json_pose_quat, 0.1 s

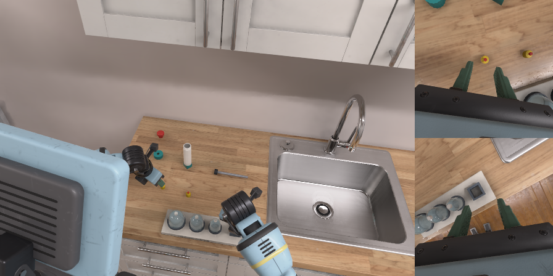R 492 -331 131, 32 -5 -95, -17 -98 -1, 51. L 623 17 65, 36 -14 -92, -38 -93 0, 41. Base. Camera -45 -360 1040, 69 19 -70, 29 -96 2
{"right": {"position": [0.492, -0.331, 0.131], "rotation": [0.011, 0.982, -0.087, 0.164], "gripper": 0.051}, "left": {"position": [0.623, 0.017, 0.065], "rotation": [0.037, 0.962, -0.188, 0.195], "gripper": 0.041}, "base": [0.000, 0.000, 0.000]}

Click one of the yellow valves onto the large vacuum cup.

{"right": {"rotation": [0.011, 0.982, -0.087, 0.165]}, "left": {"position": [0.625, 0.015, 0.058]}}
